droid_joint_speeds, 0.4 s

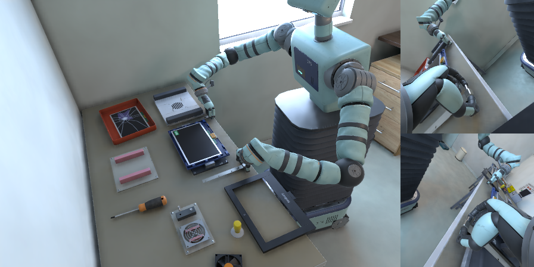R joints 60 47 -45 87 124 -86 -36, 517 -120 -2, -1 5 -100, -16 99 5, 5, tips 14 25 90, 15 49 92, 5 36 60. L joints 34 52 -15 103 115 -94 -21, 479 230 -1, 1 -4 -100, -17 98 -4, 12, tips 14 -21 91, 15 -56 91, 5 -36 56. Torso joints 175. Base. Camera 747 937 797, -12 -76 -64, -97 23 -8

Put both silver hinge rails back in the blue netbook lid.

[0.03, 0.02, 0.00, 0.04, 0.03, -0.02, 0.05, 1.00, 0.000, 0.003, -0.002, 0.000, -0.002, -0.001, 0.000, 0.000, -0.010, 0.02, 0.04, 0.00, 0.03, 0.04, -0.01, 0.04, 1.00, 0.000, 0.000, 0.000, 0.000, 0.000, 0.000, 0.000, 0.000, -0.004, 0.000, 0.000, 0.000, 0.000]
